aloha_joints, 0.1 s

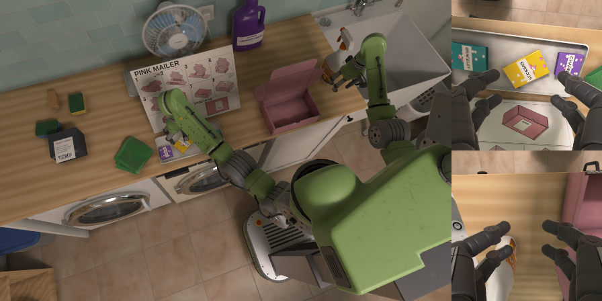R joints 13 -13 80 45 53 -137 -51, 520 -296 1051, 9 0 -100, 1 100 0, 40, tips 18 -28 146, 18 28 147, -18 28 147, -18 -28 147. L joints 26 11 54 41 50 -135 -63, 535 420 1013, 0 0 -100, -5 100 0, 73, tips 18 47 147, 18 -42 147, -18 -42 146, -18 42 147. Torso joints 831. Base. Camera 45 429 2021, 34 -14 -93, -34 -94 2
[0.454, 0.198, 0.943, 0.714, 0.874, -2.355, -1.093, 0.58, 0.018, 0.047, 0.147, 0.018, -0.042, 0.147, -0.018, -0.042, 0.146, -0.018, 0.042, 0.147, 0.234, -0.230, 1.404, 0.783, 0.922, -2.384, -0.893, 0.31, 0.018, -0.028, 0.146, 0.018, 0.028, 0.147, -0.018, 0.028, 0.147, -0.018, -0.028, 0.147, 0.831, 0.000, 0.000, 0.000]

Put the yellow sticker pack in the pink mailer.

[0.452, 0.209, 0.906, 0.737, 0.871, -2.351, -1.242, 0.56, 0.018, 0.044, 0.147, 0.018, -0.041, 0.147, -0.018, -0.041, 0.146, -0.018, 0.041, 0.147, 0.235, -0.230, 1.404, 0.783, 0.922, -2.385, -0.893, 0.31, 0.018, -0.028, 0.146, 0.018, 0.028, 0.147, -0.018, 0.028, 0.147, -0.018, -0.028, 0.146, 0.831, 0.000, 0.000, 0.000]
